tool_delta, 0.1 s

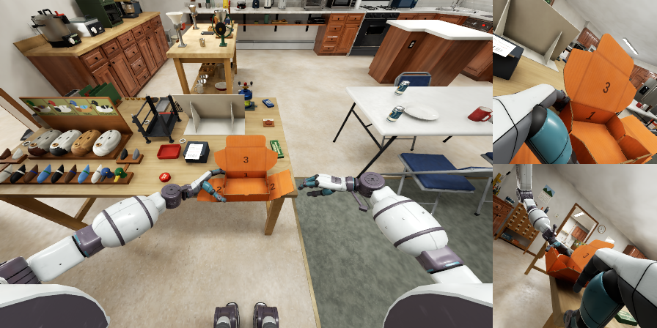R 284 682 407, -54 83 17, -79 -56 24, 22, tips 21 28 153, 22 87 155, 8 54 93. L -101 699 446, 91 41 -7, -9 2 -100, 119, tips 24 20 148, 31 -135 148, 8 -134 154. Base. Head 0 50. Camera 1534, 0 77 64, 100 0 0

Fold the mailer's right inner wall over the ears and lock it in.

R508515530499500499501i500500500m500500500 L497501501499500500500t494487502i499511503m499519502 B500500500
